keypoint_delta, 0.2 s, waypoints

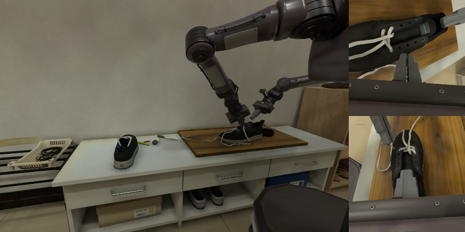R 480 252 973, -72 64 -27, -35 0 94, 0. L 389 273 894, 52 73 44, 84 -53 -11, 2. Base. Camera 808, 1 25 97, 100 -2 0

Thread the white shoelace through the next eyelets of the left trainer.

R500500500502500496498500504 L501505503503497500495502501 B500500500
